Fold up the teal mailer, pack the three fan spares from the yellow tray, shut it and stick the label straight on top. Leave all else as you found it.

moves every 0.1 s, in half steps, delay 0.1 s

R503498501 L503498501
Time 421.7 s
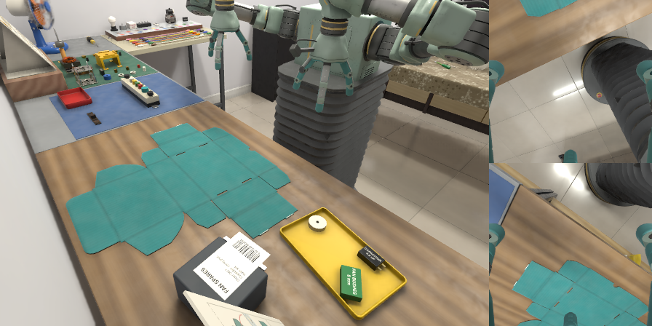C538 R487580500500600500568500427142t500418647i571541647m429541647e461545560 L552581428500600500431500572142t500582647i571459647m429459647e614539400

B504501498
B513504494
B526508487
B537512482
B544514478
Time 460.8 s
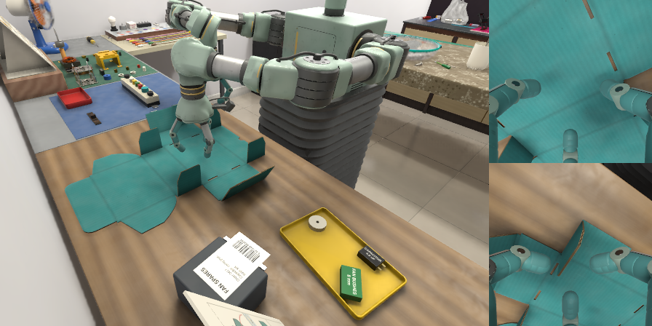C538 R474609470500600500562500422044t500470633i526515633m474515632e447553534 L470615416500600500562500421071t500543646i537478646m462478646e536560393

R507548495 L505586519
R504548499t500505500i496497500m504498500 L502560510
R504542500t500504500i496497500m504498500 L503534503
R505532502i496497500m504498500 L503520501
R504518500t500503500i495498500m504497500 L503514501
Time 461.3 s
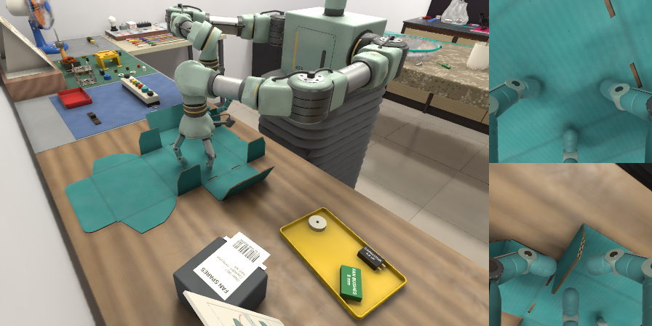C538 R475618470500600500562500422032t500476633i521512633m479512632e446559533 L470629418500600500562500422071t500543646i537478646m462478646e536569393

Rt500503500i495498500m504497500 L504518499
Rt500503500i495498500m504497500 L504522499
Rt500504500i495497500m504498500 L504526499
Rt500504500i496497500m504498500 Li501499501
Rt500504500i495497500m504498500 L504526499m500499501
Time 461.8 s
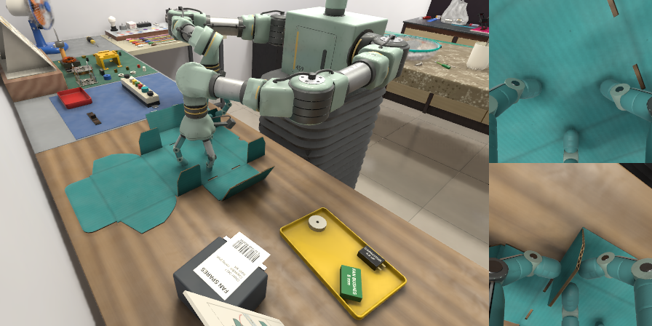C538 R475620470500600500562500422019t500481633i514508633m485508633e446560533 L470629418499600500562501422070t500544646i537479645m462479646e536569393

Rt500504500i495497500m504498500 L504526499499500498500t500500501
Rt500505500i495497500m504498500 Lm500498501
Rt500505500i495497500m504498500
R499498498t500505500i495497500m504497500 Li501498502
R497496497t500499499m504497500
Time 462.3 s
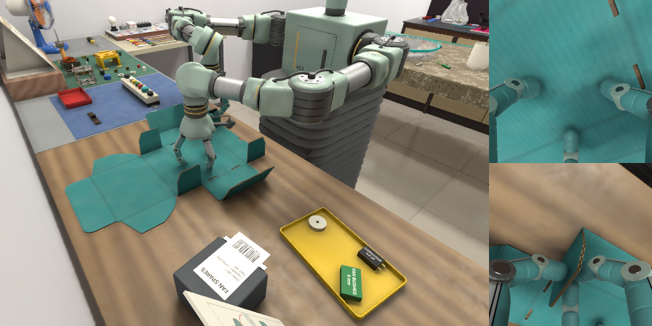C538 R475620470500600500562500422005t500488633i508505633m491505633e446561533 L470629418499600500562500422070t500544646i538479645m462479646e536569393

R493494494502500499500t500501499i498498498m501499499
R487492488501500497500t500505497i495496495m504498496 Lt500500501
R482488481503500497500t500508495i492495492m507496493
R476488477504500494500t500509495i490494492m509495493 Li501497502
R469488471504500494500t500508495 Lm500498501
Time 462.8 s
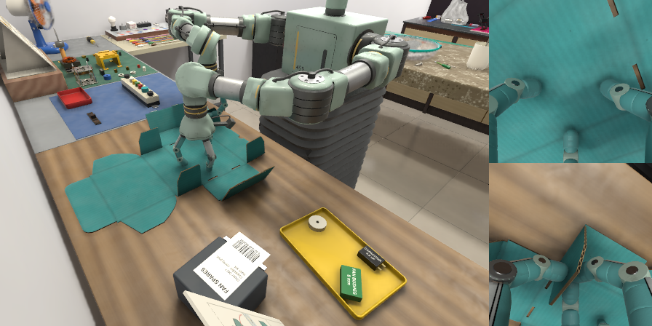C538 R474619468501600501562500422002t500489633i506504633m493504632e446560532 L470629418500600500562500422070t500543646i538479645m462479646e536569393

R464492469504500494500
R461494466504500494500 Lm501497501
R460502464506500493500
R460510464506500493500 Li503498502
R460518464505500496500 Lm502497501
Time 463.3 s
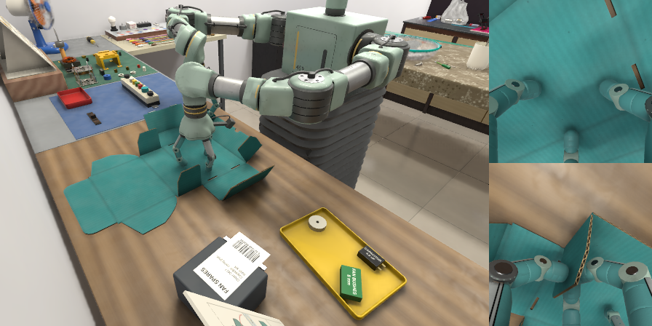C538 R467618463507600505562500422001t500490633i506504633m494505632e447558528 L470629418499600500562500422070t500543646i536478646m461479646e535569394

R463526467505500496500 Lt500501500
R467532470504500494500 Li503499502
R473536474504500494500 Li504499503
R477538479504500494500 Lt500502501m502497502
R483534485 Lm503497502
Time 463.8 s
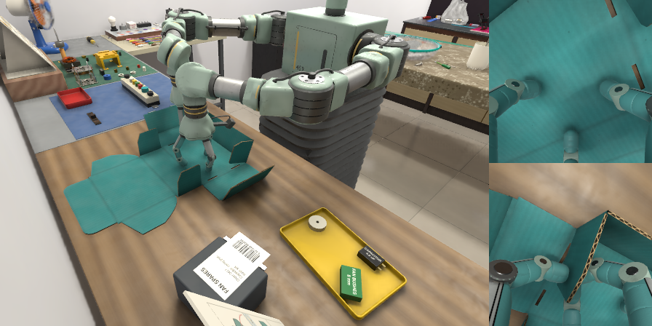C538 R460622456512599509562500422001t500490632i505505633m494505632e448560521 L470629418499600500563501422070t500543646i537478646m461479646e536569393

R490526491t500506497
R496516495502500499500 Lt500502500
Li505499502m503496501
R502506499 Lm503496500
hold
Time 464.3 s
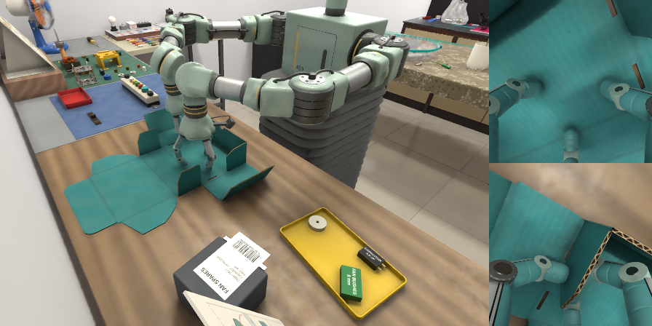C538 R457626454514598511562500422001t500490632i505505633m494505632e449562517 L469629418499600501563501422070t500544646i537478646m462479647e536570393

Rt500505497i493495494m505495495 Li505498501
Rt500502499i497498498m502498498 L506522500m502496500
Rt500499500i501500500m499500500 L506516500t500497496i499501497m504500496
Rt500498500i502501500m498501500 L506508500t500492492i491506487m510506487
R503502501498500501500t500496501i503502500m497502500 L506498500t500488488i490507488m510508488
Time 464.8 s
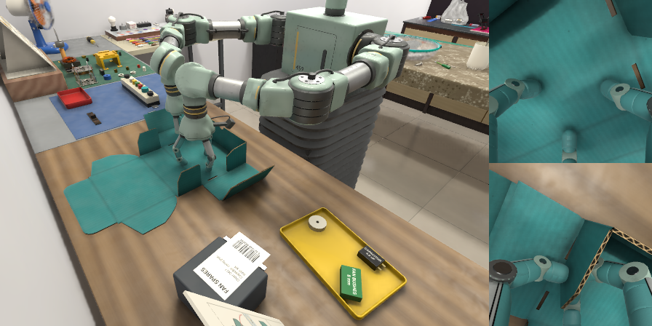C538 R457627454514598511562500422002t500489631i506505633m494506632e449562517 L470629418499600501563501422071t500543645i537478645m463477645e536569393

R500494500496500506500t500495501i503502500m496502500 L504472500t500488491i492505493m506505493
R497482499491500510500t500487501i512506499m488506500 L506450498t500496499i499501502m501501502
R492472497489500515500t500481502i518510500m482509500 L520450473t500498501i496502501m504503501
R487468494487498516500t500482507i523512509m477511510 L533462442t500504501i498501497m502501497
R484470493489498515500t500480513i518510513m482509513 L540474409500498500500t500500496i499500496m500500496
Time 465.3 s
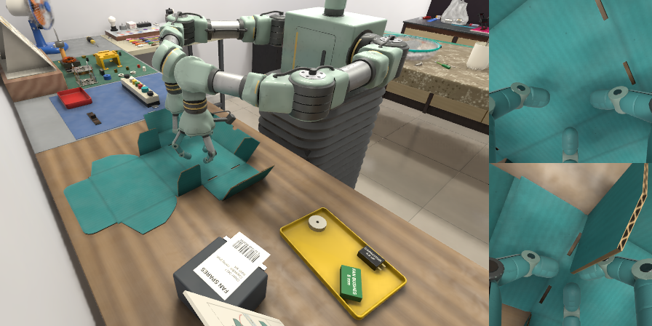C538 R456625454509599507562500422029t500475633i518511632m482512632e448561520 L471625417500600500562500422045t500531636i527485636m474484636e537566392

R490476491488498513500t500488511i514507511m486507511 L531480393t500498497i500500498m500500498
R508488482493500509500 L496484392t500499499i496502498m503502498
R524504469m497502502 L461490401t500499500i499500500m500501500
R544516448 L442494424i497502499m502501499
R556524435t500498500 L448496443498498501500t500497498i495503498m505503498
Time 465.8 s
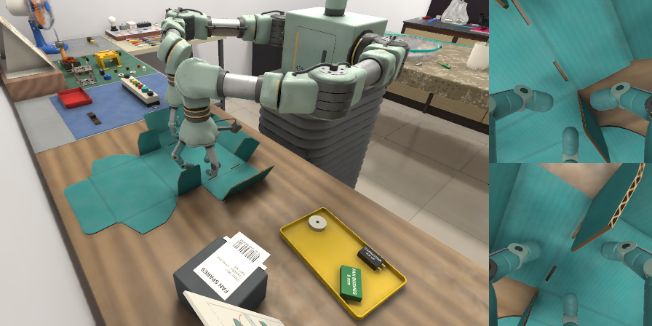C538 R455621450500600500563500422072t500457647i539522646m461522646e448559520 L473621396500600500563500422040t500530633i523486632m476486632e543562387

R556522435 L469498469t500494500i496502501m504502501
R548520447 L488498485t500494500i497502501
R531520469 Li497502501m503502501
R516522485 Lt500497500i496503500m504502500
R506522498 Lt500496500i496502500m504502500
